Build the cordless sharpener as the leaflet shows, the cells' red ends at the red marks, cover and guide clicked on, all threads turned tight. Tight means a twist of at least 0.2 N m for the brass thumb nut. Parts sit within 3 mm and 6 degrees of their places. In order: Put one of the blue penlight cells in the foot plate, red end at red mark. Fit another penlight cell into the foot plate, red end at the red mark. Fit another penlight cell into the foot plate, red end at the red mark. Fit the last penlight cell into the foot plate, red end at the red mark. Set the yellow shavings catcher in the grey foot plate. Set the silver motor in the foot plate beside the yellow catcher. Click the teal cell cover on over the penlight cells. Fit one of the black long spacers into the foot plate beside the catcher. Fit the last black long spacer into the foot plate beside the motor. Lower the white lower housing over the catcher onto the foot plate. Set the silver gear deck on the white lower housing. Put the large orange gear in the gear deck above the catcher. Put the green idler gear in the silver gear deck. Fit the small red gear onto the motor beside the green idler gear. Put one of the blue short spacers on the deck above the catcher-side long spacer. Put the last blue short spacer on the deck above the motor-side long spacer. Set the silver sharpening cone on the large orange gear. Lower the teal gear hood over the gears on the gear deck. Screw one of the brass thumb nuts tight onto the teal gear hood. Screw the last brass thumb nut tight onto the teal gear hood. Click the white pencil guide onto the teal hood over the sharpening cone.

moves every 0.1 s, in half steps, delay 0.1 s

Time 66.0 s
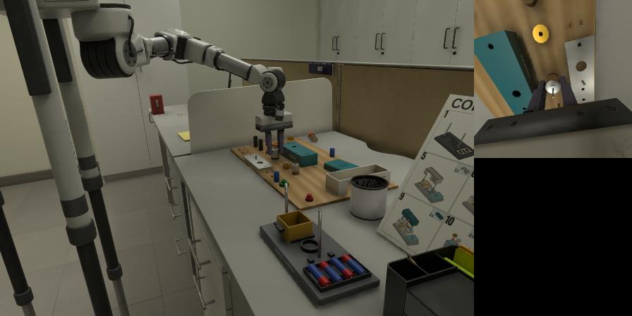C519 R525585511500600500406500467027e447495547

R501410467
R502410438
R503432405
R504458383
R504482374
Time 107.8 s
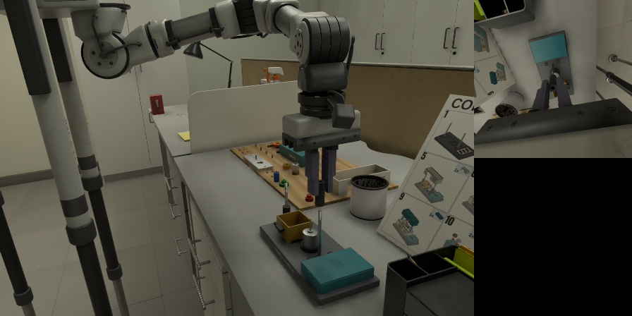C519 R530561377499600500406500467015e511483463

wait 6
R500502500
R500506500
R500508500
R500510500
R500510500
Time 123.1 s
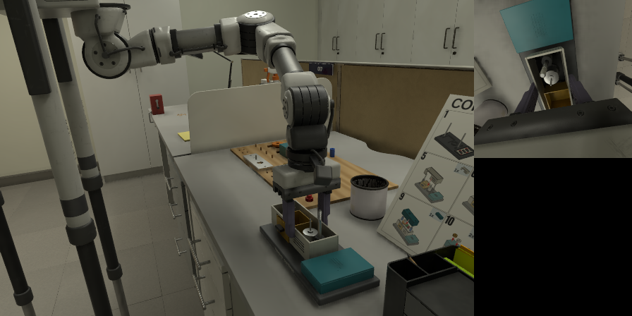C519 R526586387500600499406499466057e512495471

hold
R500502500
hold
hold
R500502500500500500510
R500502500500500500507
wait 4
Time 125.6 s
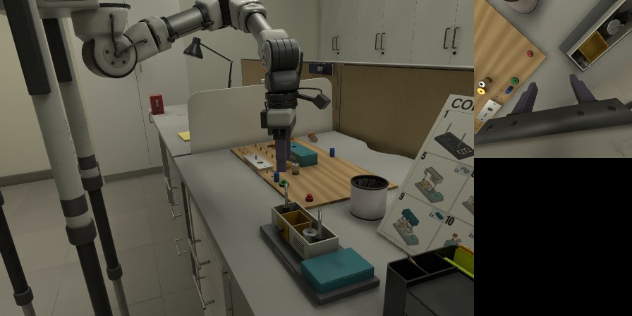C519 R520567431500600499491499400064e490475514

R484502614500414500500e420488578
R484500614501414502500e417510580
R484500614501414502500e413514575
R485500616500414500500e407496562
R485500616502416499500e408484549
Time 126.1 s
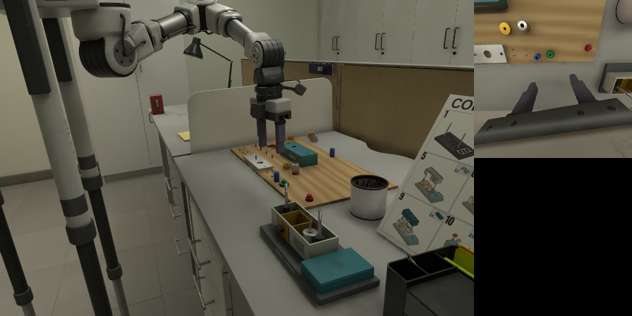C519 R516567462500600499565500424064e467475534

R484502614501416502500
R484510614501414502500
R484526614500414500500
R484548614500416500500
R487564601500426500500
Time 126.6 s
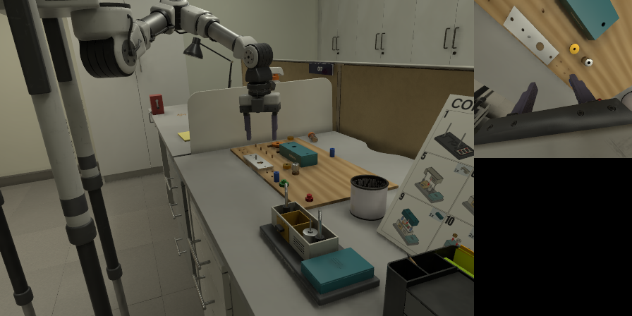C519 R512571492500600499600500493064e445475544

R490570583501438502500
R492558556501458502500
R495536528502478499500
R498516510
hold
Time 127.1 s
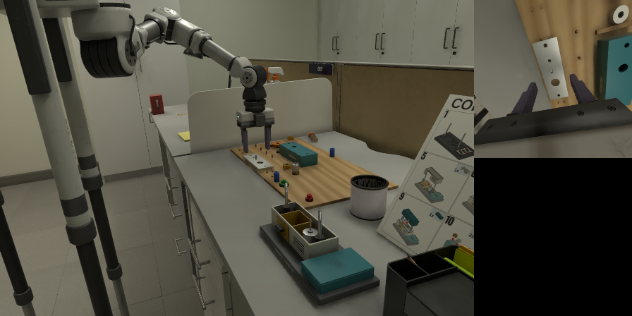C519 R510584508499600499594501534064e441481546

hold
hold
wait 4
R500506500
R501516502
R501530502
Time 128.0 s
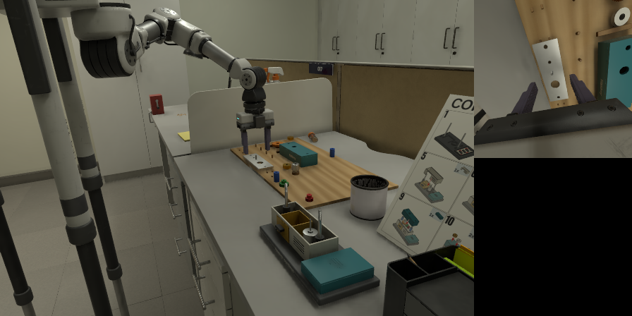C519 R510586508500600500594500533064e441482546

R500540500
R499534498
R500522500
hold
R500504500
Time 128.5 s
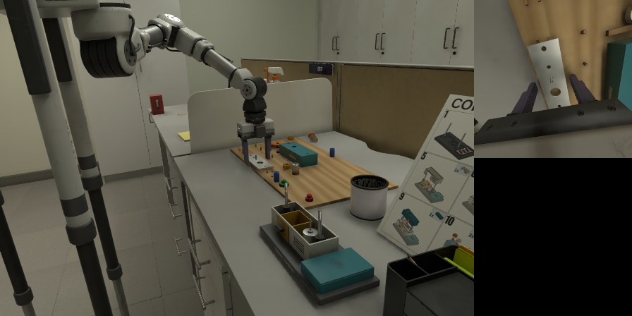C519 R510593508500600500594501533064e443487547

hold
R500500500500500500481
hold
hold
hold
hold
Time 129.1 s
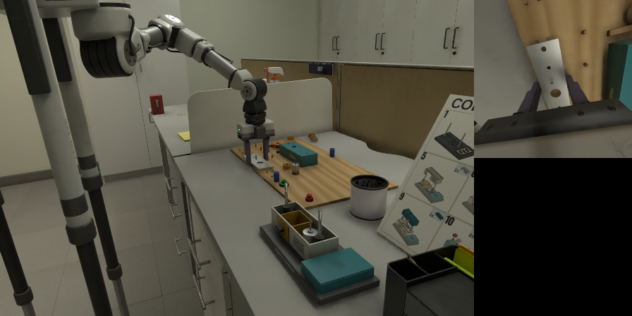C519 R510593508500600500594500533050e443487547

hold
R500500500500500500494
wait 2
R500490500
R500478500
R501450497500502500500
R502424488500508500500
R503406466500526500500
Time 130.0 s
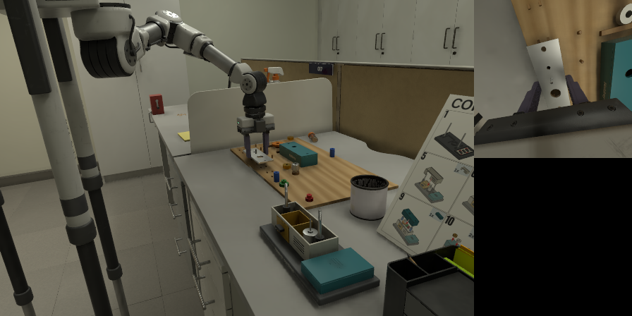C519 R510581507500600500596500529050e441480546

R508406442500544500500
R511426415501566502500e529480487
R514452396501580502500e550520494
R516476386498586501500e571530487
R516492386498588501500e584522477
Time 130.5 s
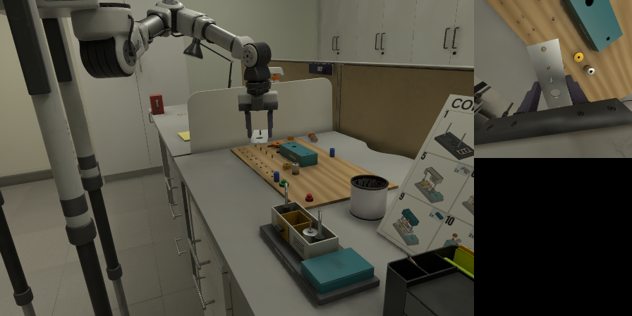C519 R513567485499600500596501471050e451477543

R515498384500588500500
R515500384499588498500
R516500386499588498500
R516500386500588500500
R516500386500588500500
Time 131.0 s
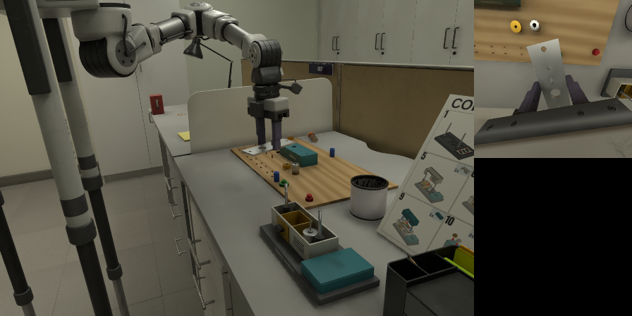C519 R517567451499600501536501407050e476481530

R513500385498588501500
R513498385498588501500
R515498384500590500500
R515500384500590500500
R516500386499588498500
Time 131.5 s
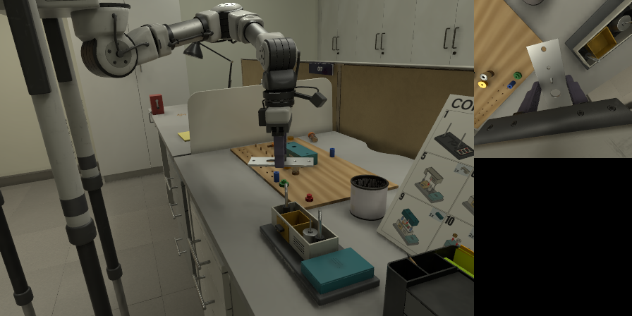C519 R521567424499600501464500407050e498485508

R514498387497588499500
R514498387498586501500
R514498396500580500500
R512500412499568498500
R508500442499546498500
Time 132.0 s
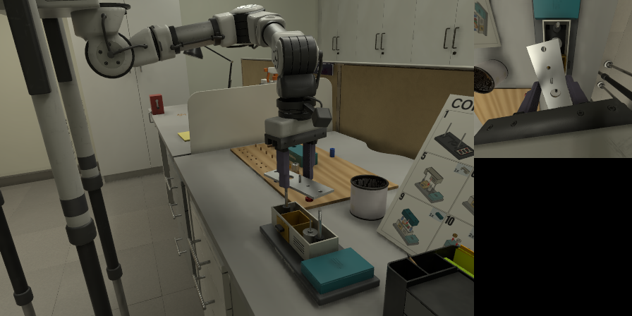C519 R524567396499600500410499456050e509490483

R503500472500524500500
R502500490500510500500
hold
hold
hold
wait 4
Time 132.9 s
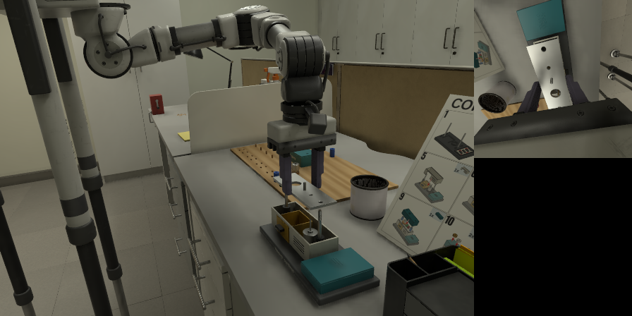C519 R525567392499600500406500467050e510490479

hold
R500500500
R497504499498500501500
R497508499
R500510500
R500510500
R500508500
R500508500
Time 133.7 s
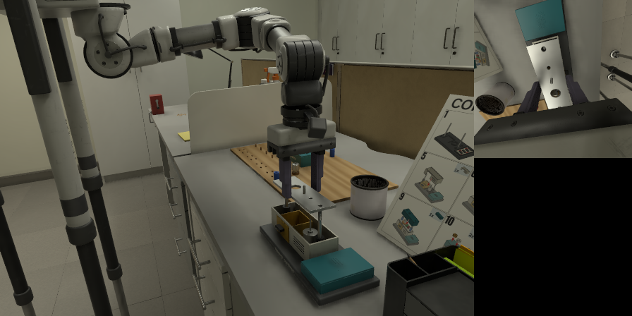C519 R525569392499600500406499467050e510492480

R500508500
R500508500
R500508500
R500508500
R500510500
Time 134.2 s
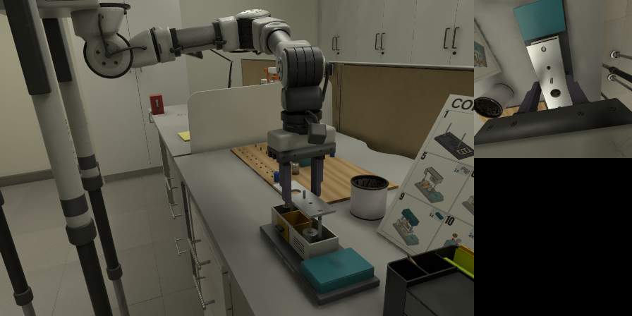C519 R525571392499600499406499467050e511493479

R500510500
R500508500
R500508500
R500508500
R500508500
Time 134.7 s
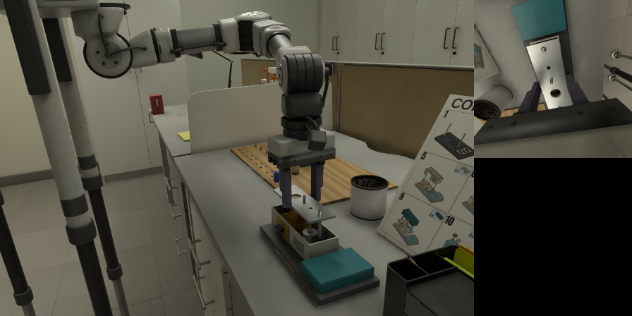C519 R525574392499600500406499467050e511494479

R500500500
hold
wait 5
R499500498
R499502498
hold
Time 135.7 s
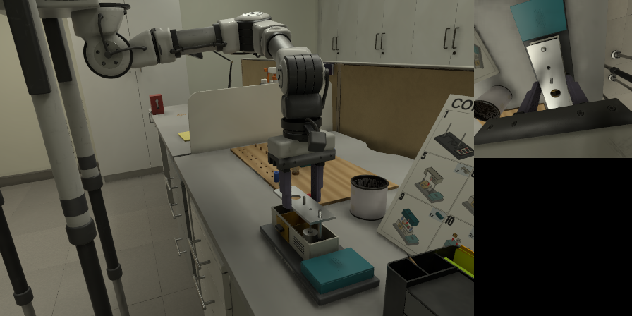C519 R525574392499600500406499467050e511494479

R501500502
hold
R502500499
R499500498
hold
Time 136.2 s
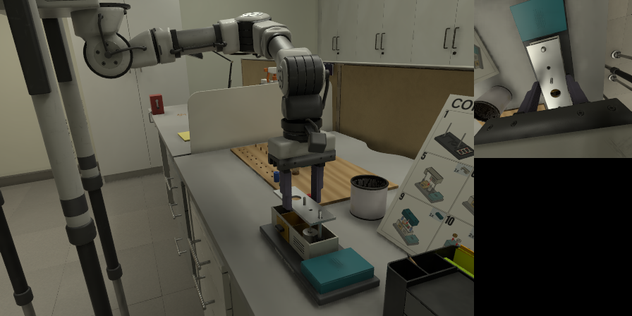C519 R525574392499600500406499467050e511495479

R500502500
R500506500
R500510500
R500510500
R500508500
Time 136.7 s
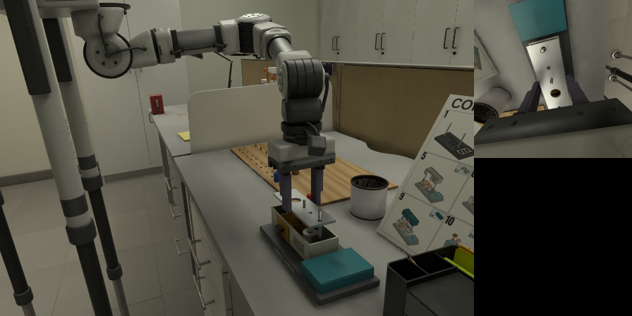C519 R525576392499600500406499467050e511495479

R500508500
R500508500
R500508500
R500508500
R500508500
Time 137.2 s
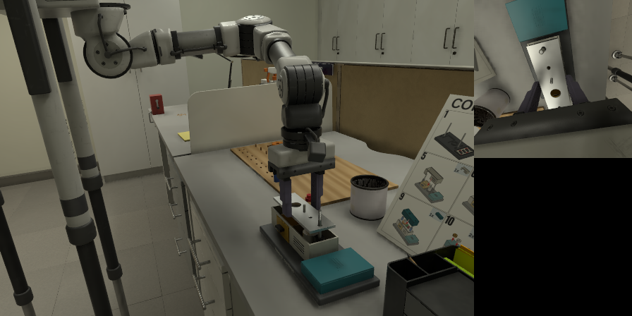C519 R525578392499600500406499467050e511497478

R500508500
R500508500
R500508500
R500508500
R500508500
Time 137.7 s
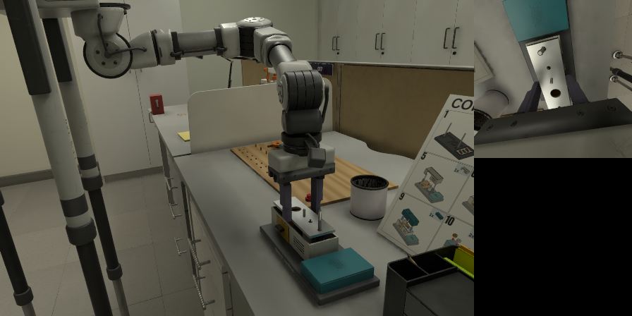C519 R525581392499600500406499467050e511498478

R500508500
R500508500
R500506500
hold
R500502500
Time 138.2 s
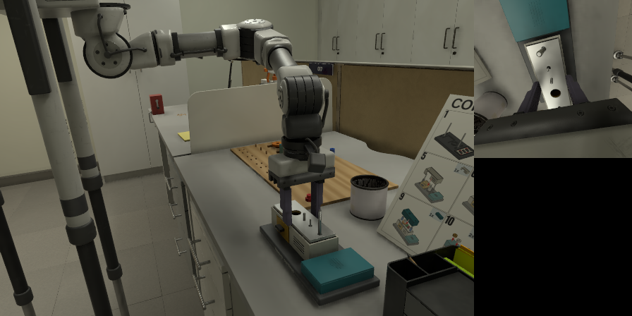C519 R525582392499600500406499467050e511499478

hold
hold
R500502500500500500510
R500502500500500500507
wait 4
R500498500
R500490500
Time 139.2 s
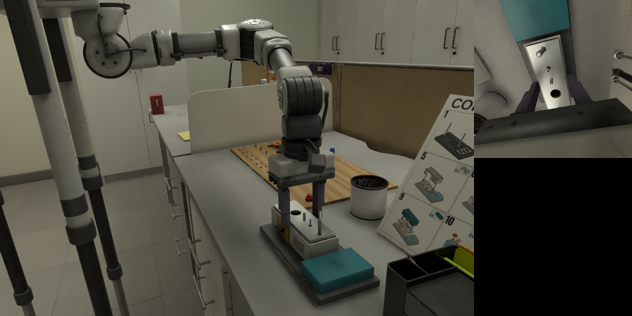C519 R525582392499600500406499467057e511499478

R501474502
R500448504
R499432513
R501438539
R503456566
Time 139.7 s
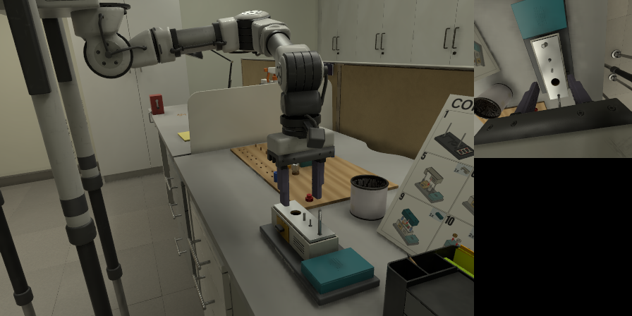C519 R525569397499600499406499467057e510491483

R505478596
R504492616
R505500627
R505502628
R505502628
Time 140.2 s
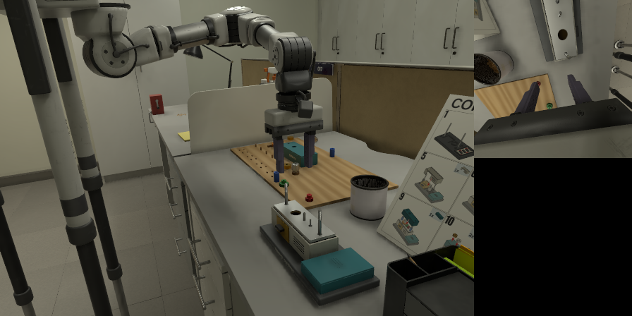C519 R526567425499600499406499467057e497488509

R504500629
R504500629
R505500628
R505500628
R505500628
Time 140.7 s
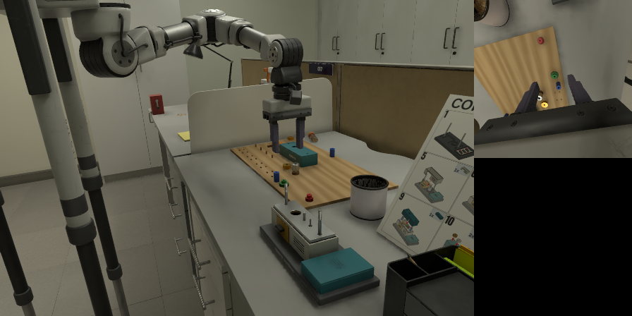C519 R528567459499600499406499467057e476486531

R505500628
R505500628
R504500629
R504500629
R505502627
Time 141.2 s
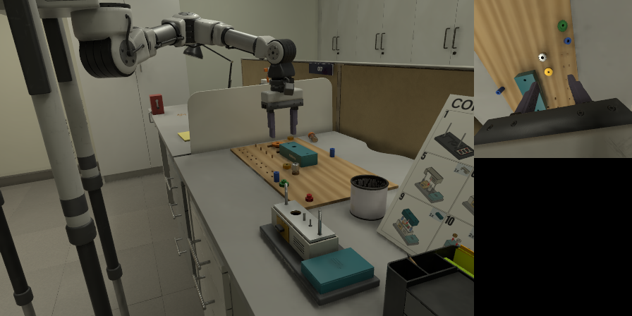C519 R529567494499600499406499467057e456486543

R505504627
R505512628
R505524628
R505548627
R503568623
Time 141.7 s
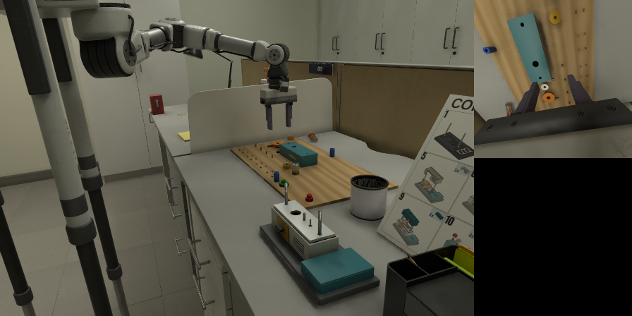C519 R530572528499600498406499467057e445490547

R504578609
R503570588
R504546555
R502522525
R501508508
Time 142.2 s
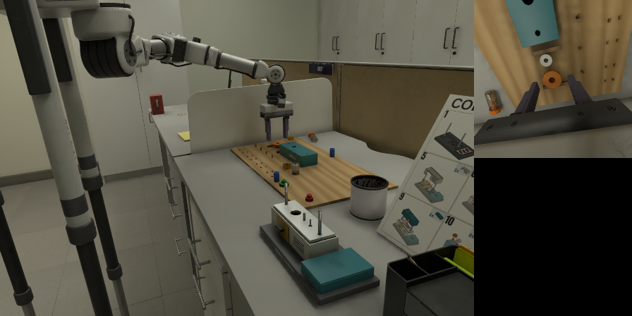C519 R531587547499600498406499467057e445500548

R501502502
hold
hold
hold
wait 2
R500510500
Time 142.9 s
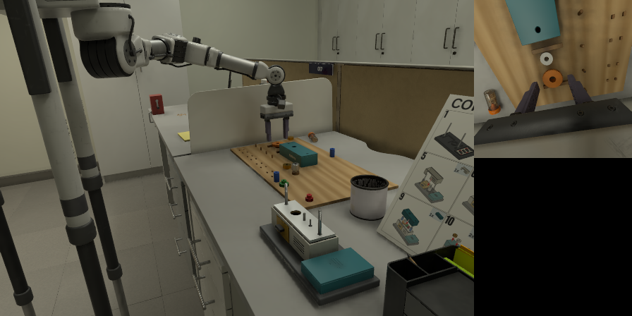C519 R531587548500600499406499467057e445500548

R502520499502500499500
R502524499
R502522499
R500514500
hold
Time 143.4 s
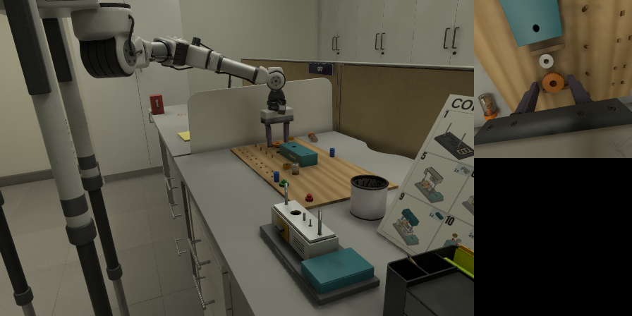C519 R531592548500600500406500467057e446503547

hold
R500500500500500500479
hold
hold
hold
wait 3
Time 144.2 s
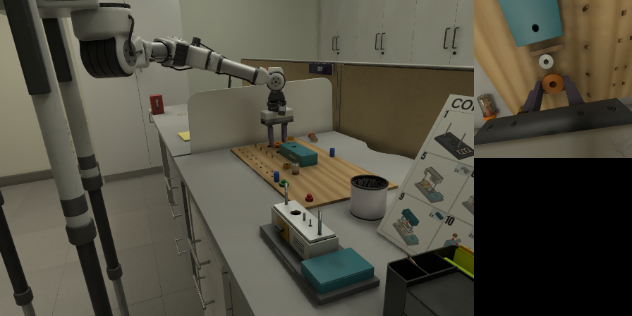C519 R531592548500600500406500467040e446503547

hold
R500500500500500500495
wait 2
R500492500
R500478500e495494504
R500452500
R500426496
R498410479
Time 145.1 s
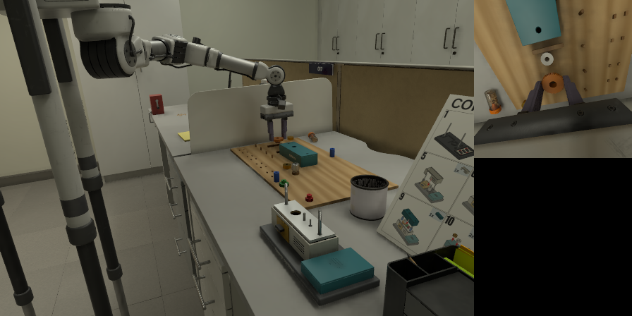C519 R531583547500600500406500467040e444498548

R496406456
R495420424
R495442398
R496470380
R495488373
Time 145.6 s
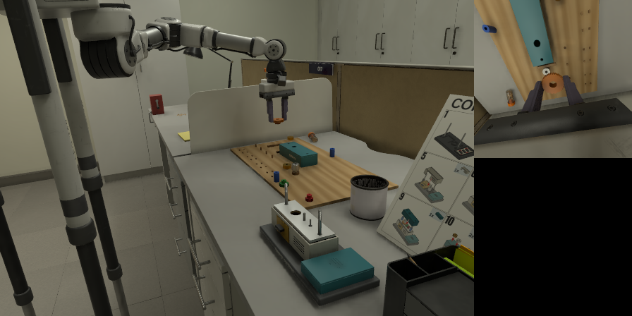C519 R530565526500600500406500467040e444486547

R493498372
R493500372
R495500372
R495500373
R495502373
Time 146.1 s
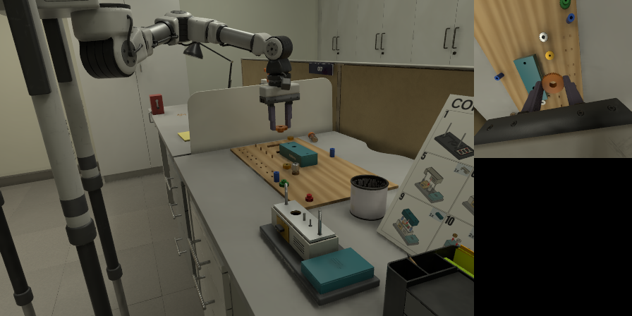C519 R528564492500600500406500467040e456483542

R493502372
R493500372
R493498372
R495500372e583508445
R495500372
